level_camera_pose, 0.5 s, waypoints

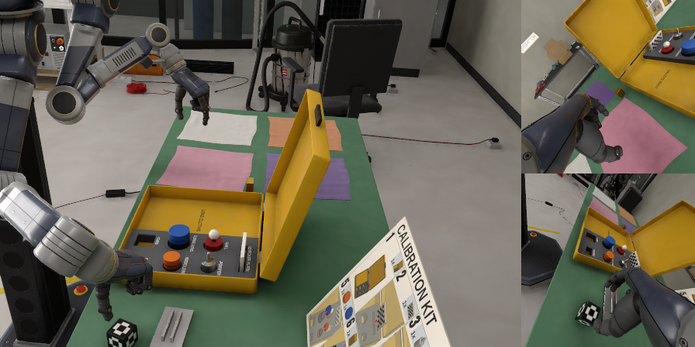R -213 671 680, 0 100 0, 43 0 90, 62, tips 15 9 124, 24 85 125, 6 85 125, -10 41 66, -21 40 59. L -158 589 1311, 1 100 0, -92 1 39, 41, tips 15 -8 125, 15 -85 126, 6 -44 75, -10 -40 66, -22 -39 59. Base. Camera 771, 3 50 87, 100 -6 0
R447668420500600500543500590062t500500500i500500500m500500500r500500500l500500500 L461647578501600500408501539041t500500500i500500500m500500500r500500500l500500500 B500500500

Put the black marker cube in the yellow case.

R446676417500600500542500591062l500500499
